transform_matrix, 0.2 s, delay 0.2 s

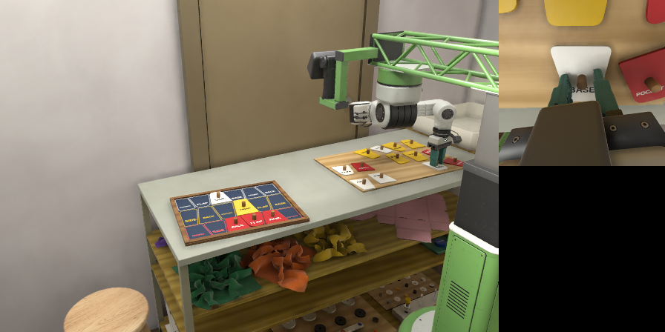R 476 -400 27, 1 0 -100, 11 -99 0, 33. Base. Camera -736 1030 762, 84 -38 -39, -42 -91 -3
matrix: 0.994 0.112 0.006 0.476 0.112 -0.994 0.002 -0.400 0.006 -0.001 -1.000 0.027; gripper: 0.033
base: 0.000 0.000 0.000

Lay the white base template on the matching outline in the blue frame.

matrix: 0.994 0.112 0.007 0.476 0.112 -0.994 0.001 -0.400 0.007 0.000 -1.000 0.027; gripper: 0.000
